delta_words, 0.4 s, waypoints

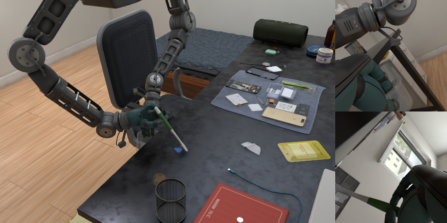R -18 601 880, 72 -27 -63, 63 -11 77, 3, tips 18 34 106, 19 58 108, 6 45 64, -11 43 57. L -102 770 1025, -3 92 -38, 11 39 92, 0, tips 15 -39 124, 20 -54 125, 4 -51 125, -12 -50 122. Base. Camera 1467, -1 54 84, 100 2 0

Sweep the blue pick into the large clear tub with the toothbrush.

R left 49 down 3 away 29 tipaway 0 close 3t500502498i501496498m500500500r500500500 L right 0 tipaway 0t498484494i500509497m500505497r500502499 B500500500
